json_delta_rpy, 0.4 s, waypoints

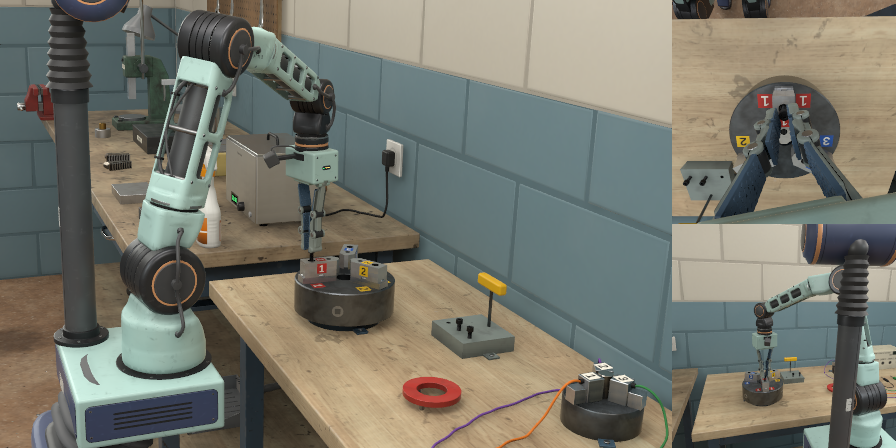R 375 256 168, 2 -1 -100, -25 97 -1, 12. Base. Camera -259 -1382 690, 37 89 -27, 93 -38 3

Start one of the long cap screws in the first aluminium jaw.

{"arm": {"position": {"x": -0.1, "y": -0.1, "z": -10.6}, "grip": 0.00}}
